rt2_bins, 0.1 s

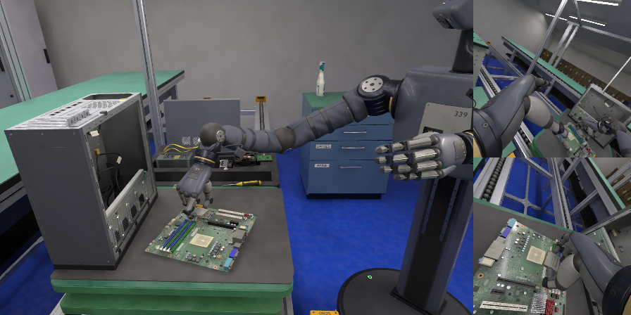R 674 -392 76, 0 -1 -100, 95 31 0, 22, tips 17 21 107, 17 71 108, 6 45 63, -10 43 56, -22 42 51. L 496 -2 323, 42 -87 -25, -89 -35 -28, 96, tips 15 12 123, 21 -106 124, 4 -106 125, -13 -107 122, -28 -104 102. Camera 1051 216 553, -60 -70 -40, -75 66 -4

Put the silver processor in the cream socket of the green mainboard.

0 131 134 127 128 128 136 237 128 128 128 128 128 128 128 128 128 128 128 128 128 128 128 128 128 128 128 128 128 0 128 128 128 128 128 128 128 128 128 128 128 128 128 128 128
